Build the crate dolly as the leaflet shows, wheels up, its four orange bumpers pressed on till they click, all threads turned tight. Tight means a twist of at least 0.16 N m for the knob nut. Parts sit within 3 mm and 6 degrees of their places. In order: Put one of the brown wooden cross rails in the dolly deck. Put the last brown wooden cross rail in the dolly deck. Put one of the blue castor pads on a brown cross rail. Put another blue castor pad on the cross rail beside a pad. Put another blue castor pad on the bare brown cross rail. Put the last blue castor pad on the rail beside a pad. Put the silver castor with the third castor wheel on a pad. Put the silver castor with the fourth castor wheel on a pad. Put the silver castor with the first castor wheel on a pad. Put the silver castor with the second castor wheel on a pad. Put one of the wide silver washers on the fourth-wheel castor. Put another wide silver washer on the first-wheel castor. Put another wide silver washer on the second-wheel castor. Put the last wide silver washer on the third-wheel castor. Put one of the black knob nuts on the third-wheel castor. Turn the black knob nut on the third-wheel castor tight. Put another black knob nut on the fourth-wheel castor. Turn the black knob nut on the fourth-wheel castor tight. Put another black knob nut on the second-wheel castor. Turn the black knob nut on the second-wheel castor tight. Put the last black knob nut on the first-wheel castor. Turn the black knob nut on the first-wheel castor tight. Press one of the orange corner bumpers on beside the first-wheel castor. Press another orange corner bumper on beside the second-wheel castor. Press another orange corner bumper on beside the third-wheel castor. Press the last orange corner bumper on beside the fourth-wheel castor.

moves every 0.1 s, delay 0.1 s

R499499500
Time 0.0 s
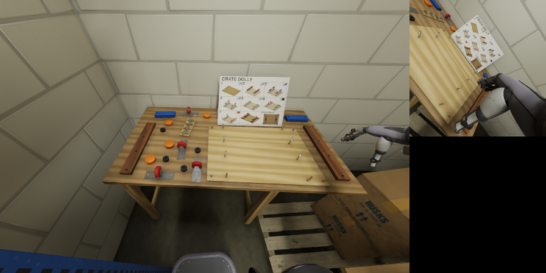C546 R616585316500600500494500600081t513490603i518589604m503590605r489590602e608589238 E496546

R496499500500499500500
R491499501500498500500
R480500502500496500500
R469500503500494500500
R455500503500492500500
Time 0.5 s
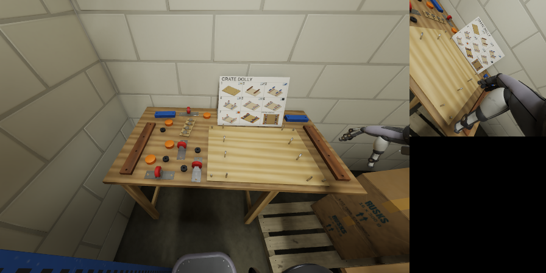C546 R614585317500600500492500600081t513490603i518589604m503590605r489590602e608589238 E496546

R443499504500489500500
R433499505500487500500
R428499506500486500500
R427500506500485500500
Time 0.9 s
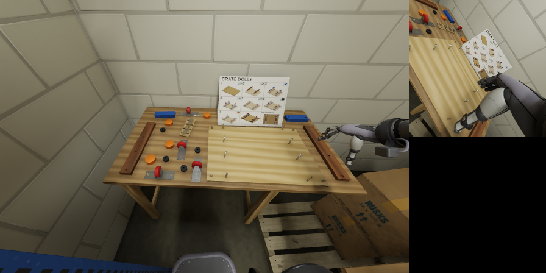C546 R596585318500600500480500598081t513490603i518589604m503590605r489590602e608588239 E496546

R426500506500485500500
R426500506500485501500
R426499506500485501500
R426499506500485501500
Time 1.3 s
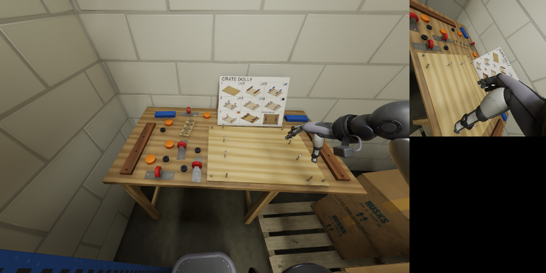C546 R571585320501600500463500593081t513490603i518589604m503590605r489590602e608581243 E496546

R426500506500485501500
R426500506500485501500
R426500506500485500500
R426499506500485500500
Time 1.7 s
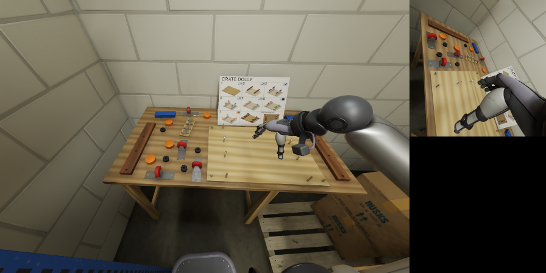C546 R546585322500600500447500585081t513490603i518589604m503590605r489590602e607568253 E496546

R426499506500485500500
R426499507500486501500
R426499507500486501500
R426499506500485501500e457470542
